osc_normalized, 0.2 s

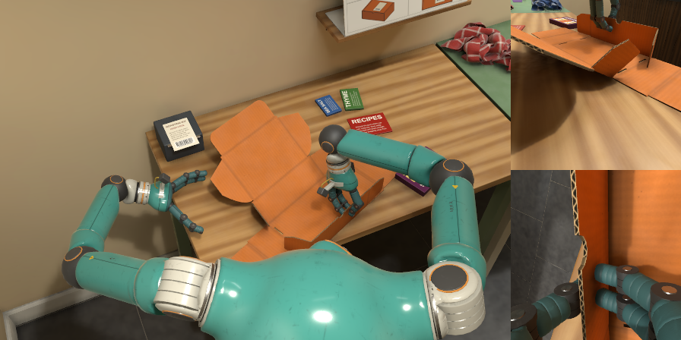R 458 -88 57, -21 -25 -95, 59 74 -32, 0, tips 0 -9 145, 12 6 146, -12 6 145. L 448 301 66, 10 -95 -28, -99 -11 -1, 126, tips 0 91 135, 12 -90 136, -12 -90 136. Base. Camera -506 47 1364, 64 7 -77, 9 -100 -2

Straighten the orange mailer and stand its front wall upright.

[-0.035, 0.082, -0.003, 0.001, 0.003, -0.015, 0.99, 0.000, 0.000, 0.000, 0.000, 0.000, 0.000, 0.000, 0.000, 0.000, 0.000, 0.000, 0.000, 0.000, 0.000, 0.000, -1.00, 0.000, 0.000, 0.000, 0.000, 0.000, 0.000, 0.000, 0.000, 0.000, 0.000, 0.000, 0.000]
